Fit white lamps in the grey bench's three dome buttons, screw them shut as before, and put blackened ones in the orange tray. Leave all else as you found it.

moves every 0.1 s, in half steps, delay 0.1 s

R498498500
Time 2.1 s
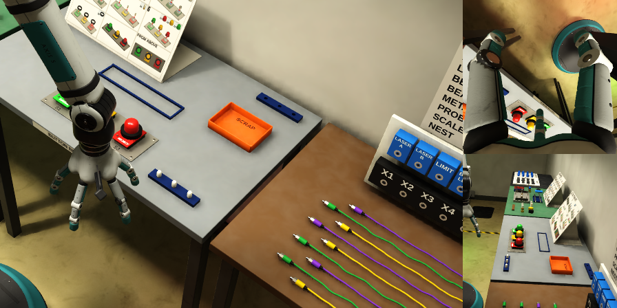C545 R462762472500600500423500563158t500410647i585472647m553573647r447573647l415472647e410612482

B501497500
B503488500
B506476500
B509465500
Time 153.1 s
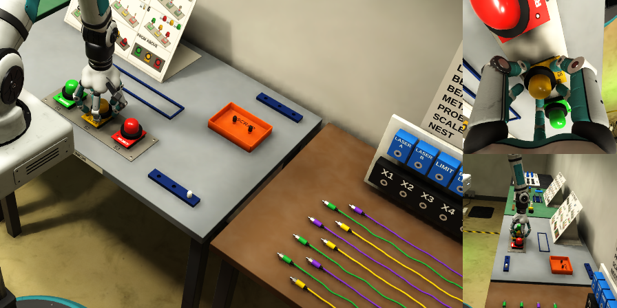C545 R449792572500600500402500519064t500460647i538488647m524532647r476532647l462487647e439634536

R502498498502430500500
R500498498502472500500
hold
hold
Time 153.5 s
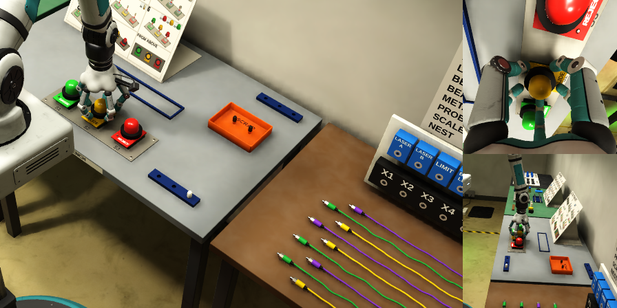C545 R449792572500600500403500478064t500460647i538488647m524532647r476532647l462487647e439634536

Rt500502500i499500500m499499500r501499500l502501500
Rt500506500i496501500m497496500r503496500l505502500
R502498496500502500500t500506500i495501500m496495500l506502500
R502498496500508500500t500506500i495502500m496495500r503496500l506502500
R500498498500544500500t500501500i495502500m499499500r503496500l506502500
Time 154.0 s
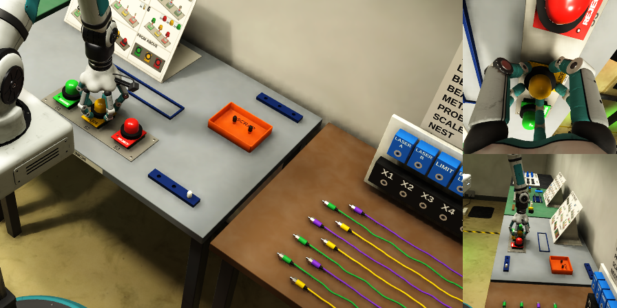C545 R449792572500600500402500478056t500465647i535488647m522529647r478529647l466489647e439634536

R500498498500584500500t500500499i495502500r501499500l501500499
R500498496500602500500t500505498i497501499m496495498r502497499l505502498
R500500496500606500500t500508497i494502497m494492496r504494497l508503496
R500500498500606500500m494493497l509502497
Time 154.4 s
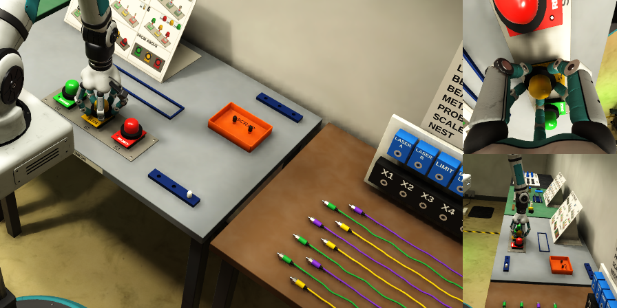C545 R449792572500600500405500530054t500465647i533489647m522529647r479529647l467489647e439634536

R500498498500606500500
R500498498500606500500t500506498
R500498498500604500500
R500498498500604500500
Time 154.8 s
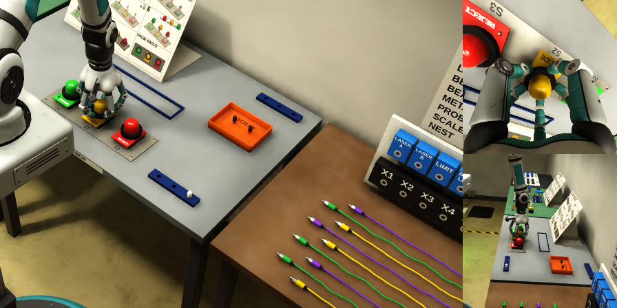C545 R449792572500600500455500589053t500466647i532489646m521528647r480528647l468490647e439634536

R500498498500606500500
R500498498502606500500
R500498498502606500500
R500498498500606500500
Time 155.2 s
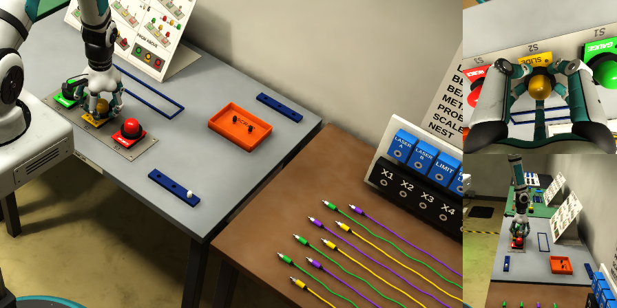C545 R449792572500600500531500595053t500466647i532489646m521528647r480528646l468490647e439634536

R502498498500604500500
R502498498500604500500
R502498498500606500500
R502498498502606500500
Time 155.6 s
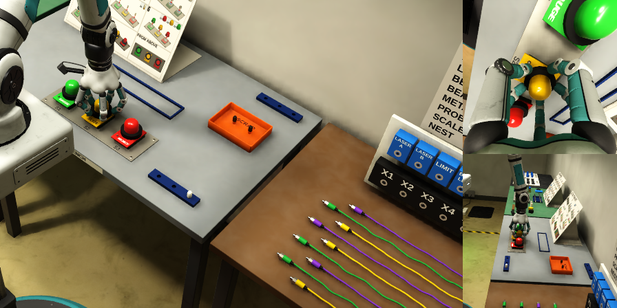C545 R449792572500600500590500545053t500466647i532489646m521528647r480528646l468490647e439634537

R500498498502606500500
R500498498500606500500
R502498498500604500500
R502498498500604500500
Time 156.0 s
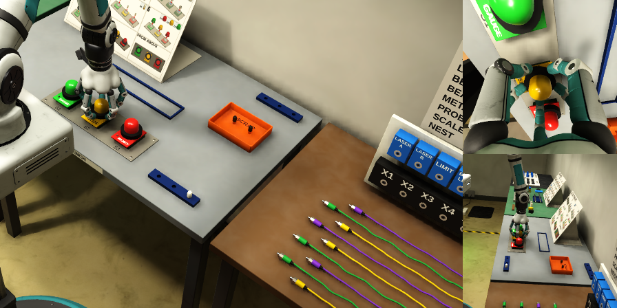C545 R449792572500600500591500458053t500466647i532489646m521528647r480528646l467489647e439634537

R502498498500606500500
R500498496500606500500
R500498496500606500500
R500498496500602500500
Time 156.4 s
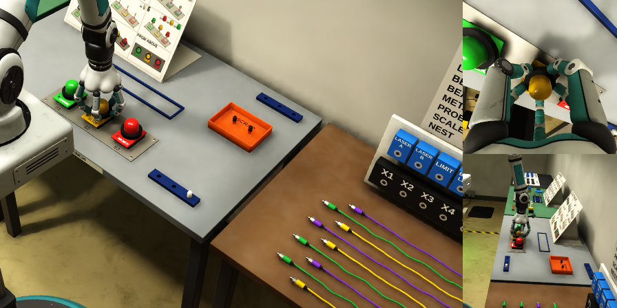C545 R449792572500600500534500406053t500466647i532489646m521528647r480528646l467489647e439634537

R500498496500570498500i495503498r503494498l509501497
hold
R500498498500504500500
hold
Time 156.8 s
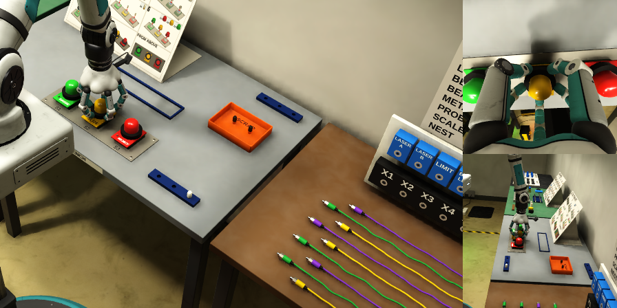C545 R449792572500600500493500400053t500466647i532489646m521528647r479527646l468489647e439634537

hold
Rt500505499i495502499m495495498r504496498l507501498
Rt500502499i498501499m498498499r501498499l503500499
Rt500499500i501500500m501500500r499500500l499500500
R500498496500492500500
R500498496500456500500t500499500i501500500m500501500r500501500
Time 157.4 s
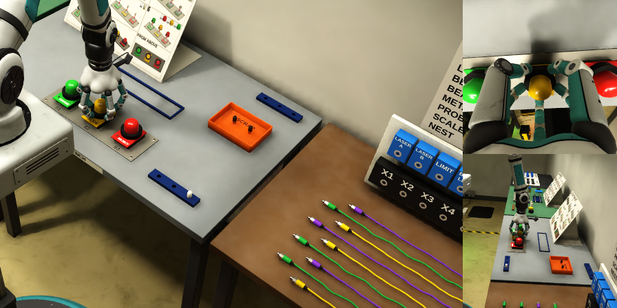C545 R449792572500600500494500400055t500465647i533489646m522529647r478528647l466489647e439634537

R500498498500416500500t500499500m501501500r500501500l499500500
R500498498500398500500t500498500i502499500m501502500r499502500l498499500
R500498496500394500500t500496500i504498500m502503500r498504500l496499500
R502498496500394500500r498503500
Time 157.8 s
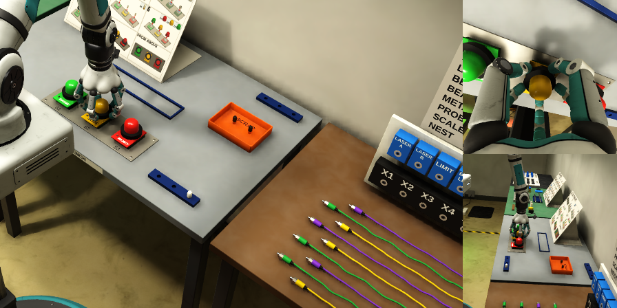C545 R449792572500600500544500410058t500463647i535489646m522530647r478529647l465488647e439634537

R502498498500396500500i502499500r499502500
R500498498500396500500
R500498498500394500500
R500498498500394502500
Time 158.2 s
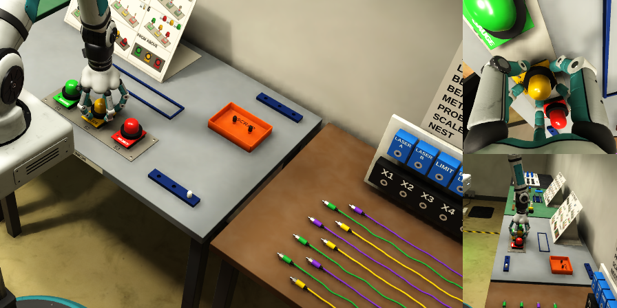C545 R449792572501600500598499478064t500460647i538488646m524532647r476532647l462488647e439634537

R500498498500396502500
R500498496500396500500
R500498496500394500500
R500498498500394500500
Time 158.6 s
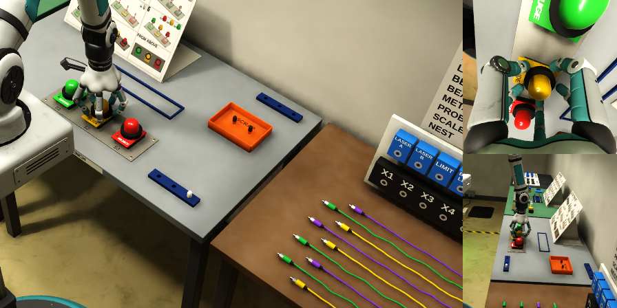C545 R449792572500600500584500554064t500460647i538488646m524532647r476532647l462488647e439634537

R500498498500396500500
R500498498500396500500
R500498498500394500500
R502498498500394500500
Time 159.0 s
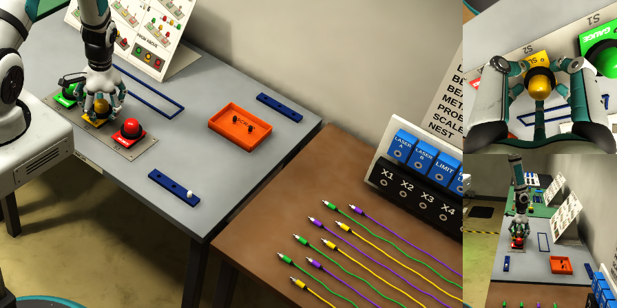C545 R449792572500600500520500598064t500460647i538488646m524532647r476532647l462488647e439634537

R500498496500396500500
R500498496500396500500
R500498498500394500500
R500498498500394500500
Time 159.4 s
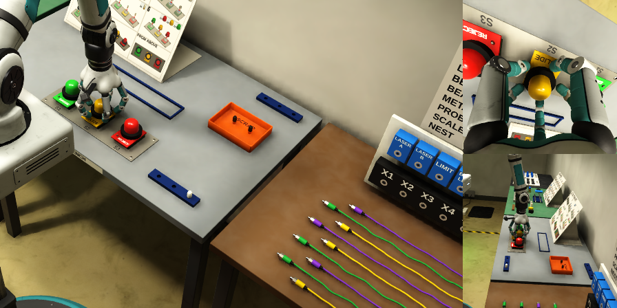C545 R449792572500600500445500583064t500460647i538488646m524532647r476532647l462488647e439634537

R500498498500396500500
R500498498500396500500
R500498498500394500500
R500498496500398500500
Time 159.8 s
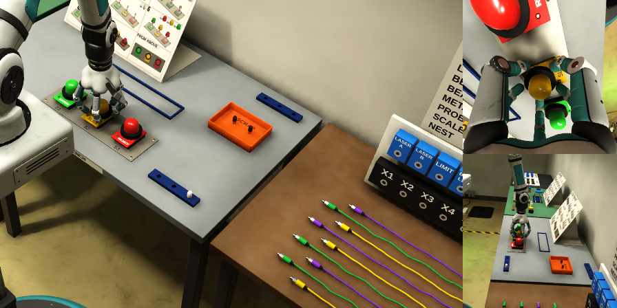C545 R449792572500600500402500519064t500460647i538488646m524532647r476532647l462488647e439634537

R500498496500432500500
R500498498500472500500
hold
hold
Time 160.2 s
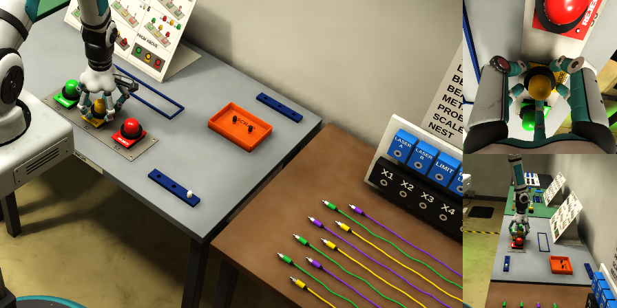C545 R449792572500600500402500478064t500460647i538488646m524532647r476532647l462488647e439634537

Rt500502499i499500500m499498499r501499500l502501499
Rt500506499i496501500m497495499r503496500l506502499
Ri496502500
R502498496500510500500t500504500i496502500m497496500r503496500
R502498496500546500500t500499500i496502500m497497500r503496500l504501500
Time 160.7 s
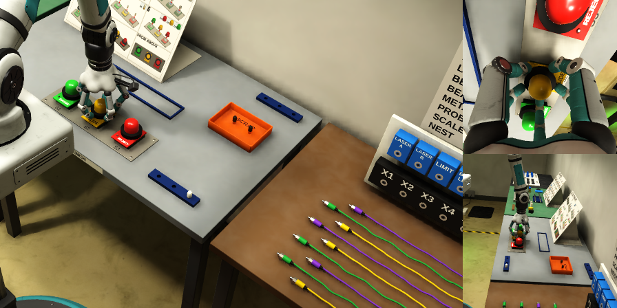C545 R449792572500600500402500479055t500465646i534489646m521529646r478529647l467489646e439635537

R500498496500584500500i495501500m500501500r501500500l499500500
R500498498502602500500t500502499i498500499m498498499r502498498l502500499
R500498498502604500500t500506499i494502498m496494498r505494497l506502498
R500498498500606500500
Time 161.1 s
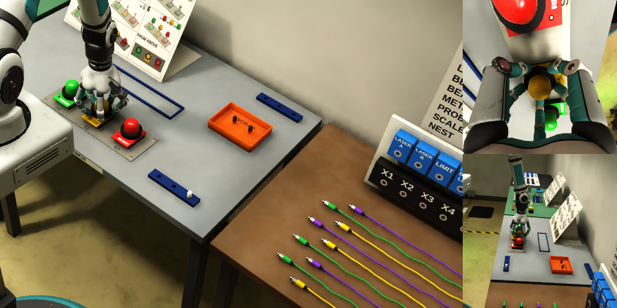C545 R449792572500600500408500539055t500464646i533489647m521528647r479529647l467490646e439634537

R500498498500606500500i494503498
R500498498500604500500m495496498l506501498
R500498498500604500500
R500498498502606500500
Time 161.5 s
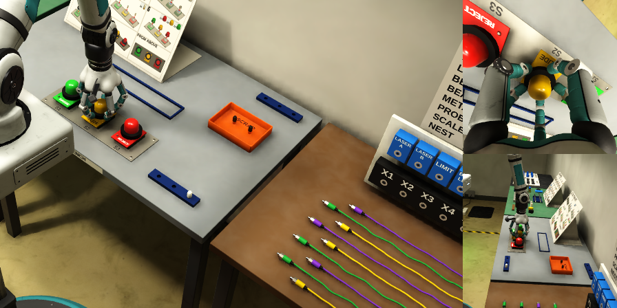C545 R449792572500600500454500589053t500465647i532489647m521527646r480528646l467490646e439634537

R500498498502606500500
R502498498500606500500
R502498498500606500500
R500498498502606500500
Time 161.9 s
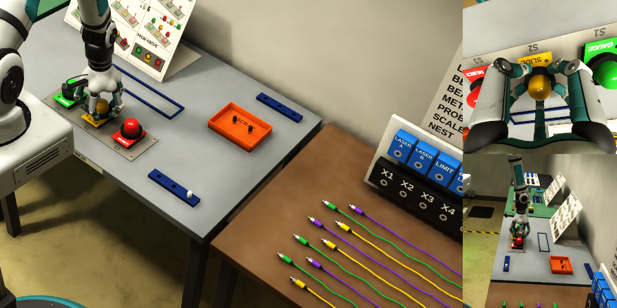C545 R449792572500600500541500591053t500465647i532489647m521528646r480528646l467490646e439635537

R500498498502604500500
R502498498500604500500
R502498498500606500500
R500498498500606500500
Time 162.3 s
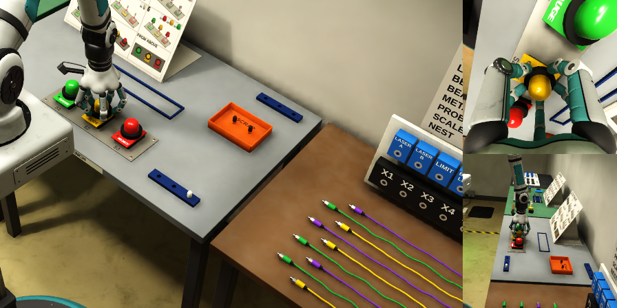C545 R449792572500600500594500535053t500465647i532489647m521528646r480528646l467490646e439635537

R500498498500606500500
R502498498500604500500
R500498496500604498500
R500498496500606498500
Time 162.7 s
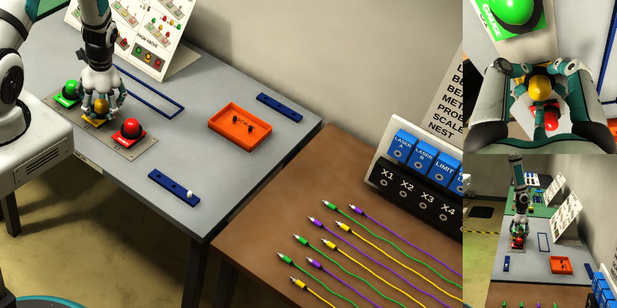C545 R449792572500600500594500467053t500465647i532489646m520528646r480528646l467490646e439635537

R500498496502606500500
R500498496502604500500
R500498498500604500500
R500498498498602500500
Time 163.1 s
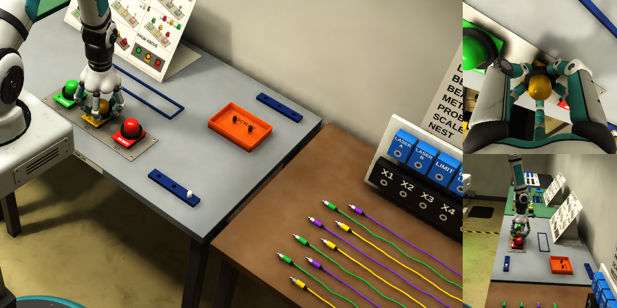C545 R449792572500600500534500406053t500465647i532489646m521528646r480528646l467490646e439635537

R500498498500570500500
R500498498500528500500
R500498496500506500500
hold
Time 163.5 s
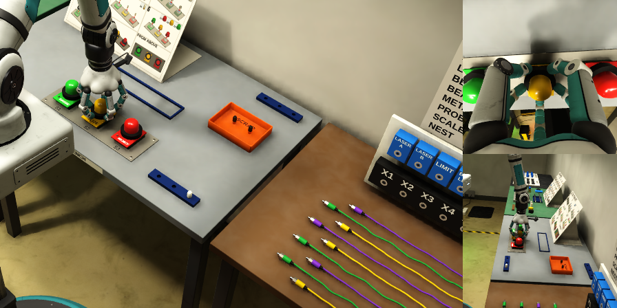C545 R449792572500600500493500400053t500465647i532489646m521528646r480528646l467490646e439635537

Ri496501499m497496499r504496499l505501499
Rt500502499i498501499m499498499r502498499l502500499
Rt500499500i501500500m500501500r500500499l499500500
Rr500501500
R500498498500496500500t500499500m500501500r499501500l499500500
R500498498500464500500t500499500i501500500m501501500
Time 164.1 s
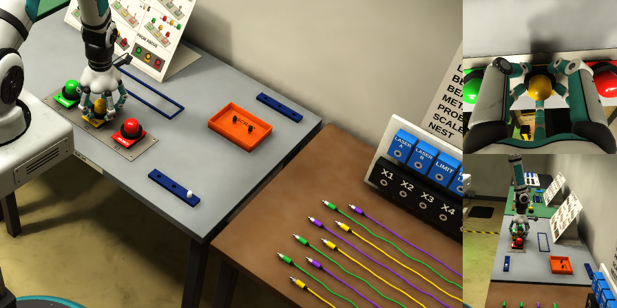C545 R449792572500600500494500400056t500464647i534489647m521529647r479529647l466490646e439635537

R500498498500424500500t500498500i502499500m502502500r499502500l498499500
R502498498500402500500t500497500i504498500m502503500r498503500l497499500
R500498498500396500500m501502500l497499500
R500498496500396500500
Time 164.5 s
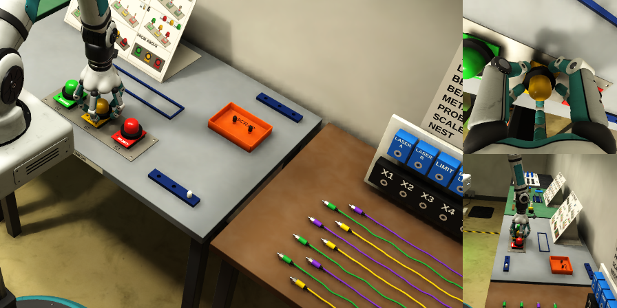C545 R449792572500600500557499418062t500461647i537487647m523531647r477532647l463489646e439635537

R500498496500396500500i501500500m500501500
R502498498500396500500
R500498498500396500500
R500498498500398502500
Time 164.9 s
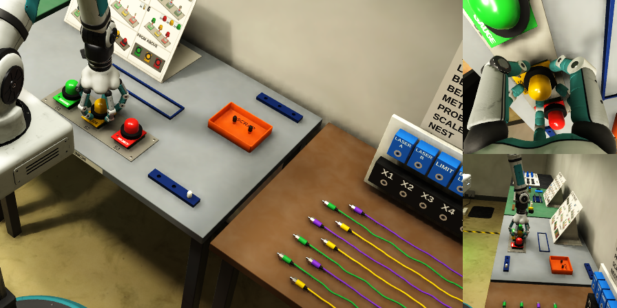C545 R449792572501600500598499482063t500460647i538487647m523532647r476532647l462488646e439635537

R500498498500398502500
R502498498500396500500
R500498496502396500500
R500498496500396500500
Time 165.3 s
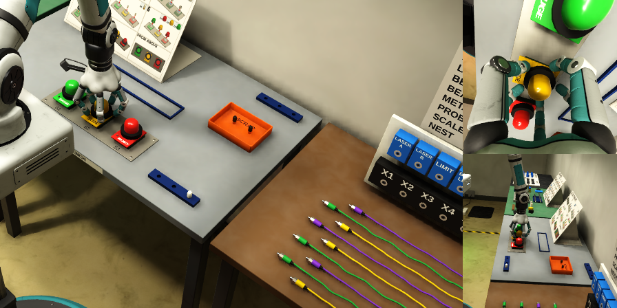C545 R449792572500600500583500556063t500460647i538487647m523532647r476532647l462488646e439635537

R500498498500396500500
R500498498500398500500l500499500
R500498498500398500500
R500498498500396500500
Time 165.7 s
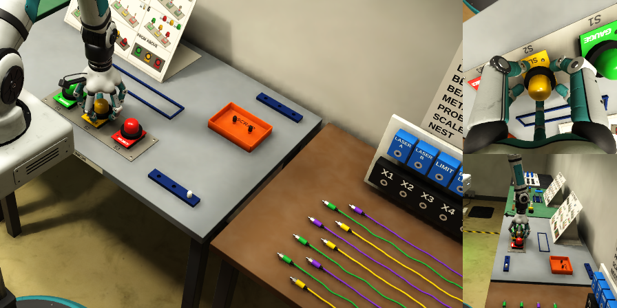C545 R449792572500600500519500598063t500460647i538487647m523532647r476532647l462488646e439635537

R500498498500396500500
R500498498500396500500
R500498498500396500500
R500498496500398500500
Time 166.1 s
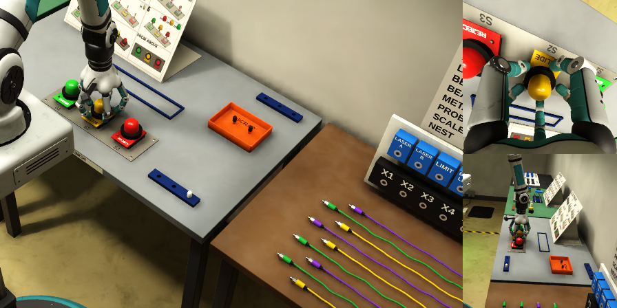C545 R449792572500600500444500583063t500460647i538487647m523532647r476532647l462487646e439635537

R500498496500400500500
R502498498500432500500
R502498498500472500500
hold
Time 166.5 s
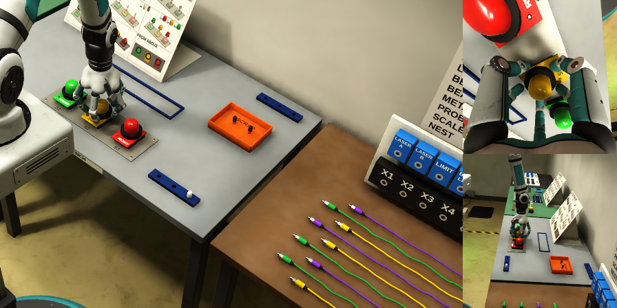C545 R449792572500600500412500547063t500460647i538487647m523532647r476532647l462487646e439635537

hold
Rt500502500i499501500m500499500r501499500l501501500
R500498498500502500500t500505500i495502500m497496500r503496500l504502500
Rt500505500
R500498496500508500500t500506500i495502500m497496500r503496500l504501500
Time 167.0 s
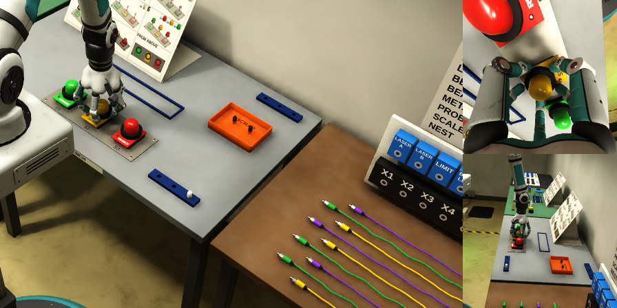C545 R449792572500600500411500546058t500464647i535488647m522530647r478530647l464489646e439635537

R500498496502544500500t500506500i498501500m497496500r503496500l505501500
R500498498502582500500t500500499i500500499m500499500r500499500
R500498498500600500500t500503499i498501499m499498499r501498499l501500500
R500498498500604500500t500506498i492503498m495494497r504494497l505502498
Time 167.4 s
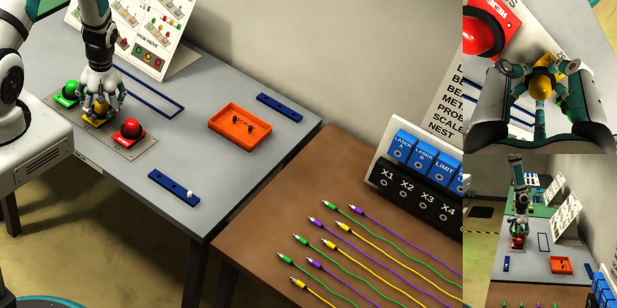C545 R449792572500600500446500584055t500465647i534489647m521529647r479529647l468489647e439635537

R500498498500604500500t500510497i488504496m492490496r507490496l509503496
R500498498500604500500t500512496i486505495m491489495r508489495l512504495
R500498498502604500500t500511496m491489495
R500498498502604500500
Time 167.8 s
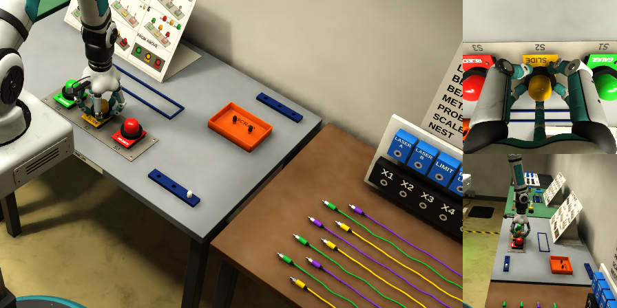C545 R449793572500600500521500598052t500467647i533490647m520528647r479528646l469490646e439635537

R500498498500604500500r509490495
R500498500500604500500i487504495
R500498500500602500500
R502498498502602500500
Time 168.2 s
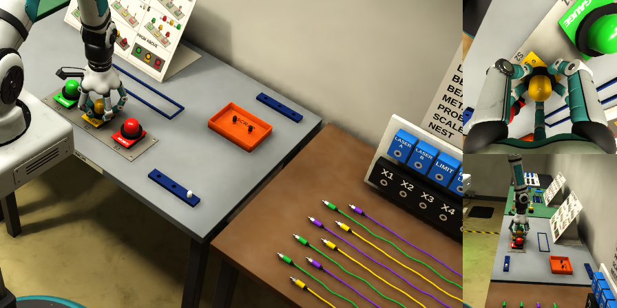C545 R449793572500600500583500555052t500467647i532490646m520528647r480528646l469490646e439635537

R502498498502604500500
R502498498500604500500
R502498498500604500500
R502498498500604500500
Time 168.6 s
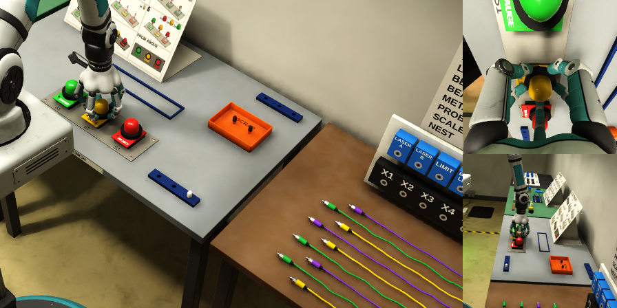C545 R449793572500600500598500481052t500467647i532489646m520528647r480528646l469490646e439635537

R502496498500604500500
R502498498500604498500
R502498498500604498500
R502496498500604500500
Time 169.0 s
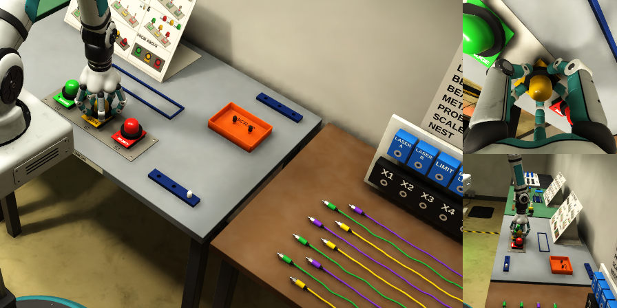C545 R449793572500600500556500417052t500467647i532488646m521527647r481529646l468491646e439635537

R502498496500600500500m490490495r507489496l511501496
R502498496500584500500i489507496m488492495r505488496l512499496
R502496496500562500500i491509496m486493495r504487496l514496496
R500496496500536500500i493513496m484496495r501485495l515493495
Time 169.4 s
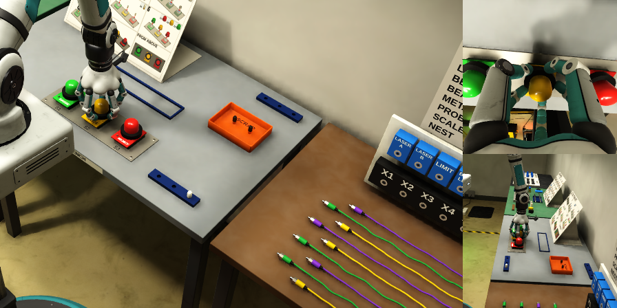C545 R449793572500600500504500400051t500467647i529485646m524524646r484531646l466495646e439635537

Ri493514496m483497495r500484495l516491495
hold
Ri493513496r501484495
hold
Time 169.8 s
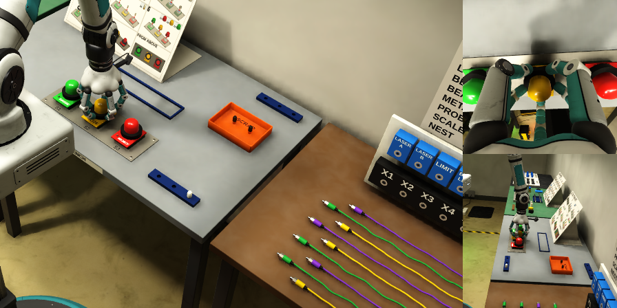C545 R450793572500600500494500400051t500467647i530489646m522526646r481529646l466492646e439635537

Rt500508497i494505498m492495497r503490497l511497497
Rt500502499i498501499m497499499r501497499l503499499
Rt500499500i500498500m501500500r501501500l500501500
R498498498500500500500m500501500r500501500l499500500
R498492498i501500500m500501500
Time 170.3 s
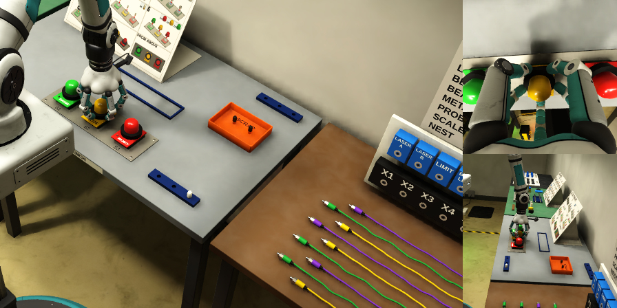C545 R449793572500600500494500400054t500465647i532488646m523526646r481531647l465492647e439635537

R500472496500498500500t500499500i501500500m500501500r499500500l499499500
R496450498500496500500t500497500i503499500m501503500r497502500l497498500
R484436508500492500500t500492500i506498500m503506500r495505500l494497500
R468438522500488500500t500491500i509498500m504509500r493507500l492495500
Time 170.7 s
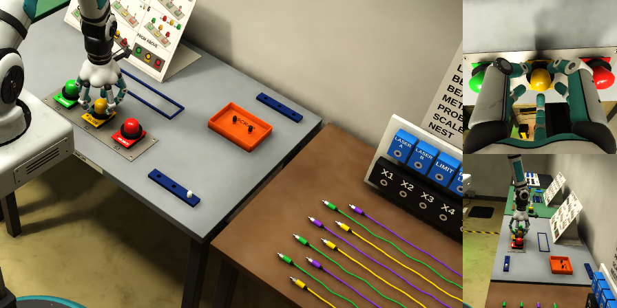C545 R449785573500600500496500400058t500463647i534488647m524528647r479532647l463491647e438630534

R450460536500488500500t500490500i511498500m505510500r493508500l490495500
R436484548500488500500r495505500l493496500
R434498548500488500500i505499500m502504500l497498500
R440500542500488500500
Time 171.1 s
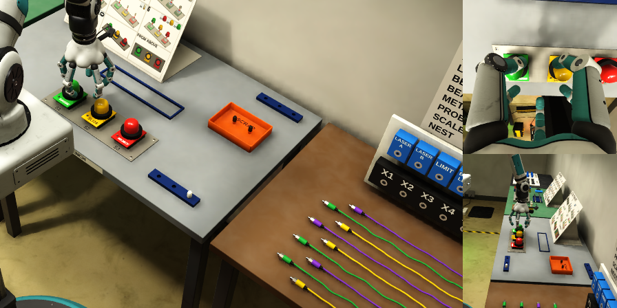C545 R435779583501600500506500400081t500452647i545485647m529539647r471540647l453485647e428627534

R452498532500488500500
R464498524502488502500
R482498510
hold
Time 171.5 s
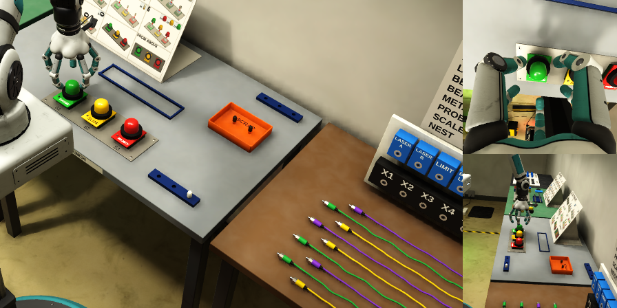C545 R427779588500600500514500401081t500451647i546485647m529539647r471540647l453485647e423629536

R500498498500500500500
hold
hold
R500516498t500503500i498501500m498498500r502498500l502500500
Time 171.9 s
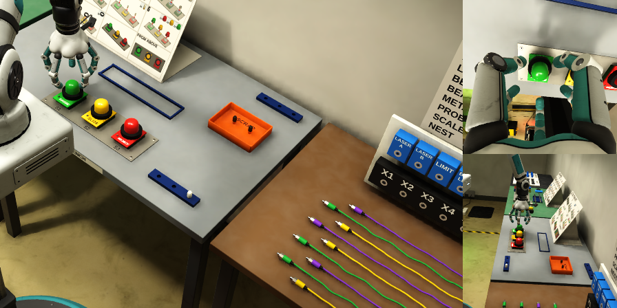C545 R427779588500600500514500401081t500451647i546485647m529539647r471540647l453485647e423629536

R502536496t500506500i495502500m497496500r503496500l505501500
R502548496t500506500m497496500r503496500
R500548498t500507500i495501500m497496500r503495500l505502500
R500540498t500507500i495501500m497496500r503495500l505502500
